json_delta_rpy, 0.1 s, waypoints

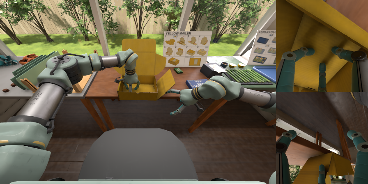R 454 -221 769, 36 39 -85, -36 90 26, 136, tips 0 -77 147, 66 38 147, -65 37 148. L 567 45 761, 1 1 -100, 54 84 1, 48, tips 0 36 146, 25 -15 144, -27 -14 145. Base. Head 0 46. Camera 102 -2 1224, 69 0 -72, 0 -100 0

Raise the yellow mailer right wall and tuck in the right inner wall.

{"right": {"position": {"x": 7.3, "y": 16.7, "z": 14.4}, "rotation": {"roll": -0.5, "pitch": 0.5, "yaw": -5.5}, "grip": 0.83, "thumb": {"thumb_x": 0.0, "thumb_y": 10.0, "thumb_z": 0.0}, "index": {"index_x": -10.0, "index_y": -6.0, "index_z": 0.0}, "middle": {"middle_x": 9.0, "middle_y": -4.0, "middle_z": -1.0}}, "left": {"position": {"x": -3.1, "y": 0.3, "z": -14.0}, "rotation": {"roll": -0.5, "pitch": 0.8, "yaw": -0.7}, "grip": 0.41, "thumb": {"thumb_x": 0.0, "thumb_y": 1.7, "thumb_z": 0.4}, "index": {"index_x": 5.8, "index_y": -2.8, "index_z": 1.5}, "middle": {"middle_x": -5.1, "middle_y": -4.2, "middle_z": 2.3}}, "head": {"pan": 0.5, "tilt": 0.0}}
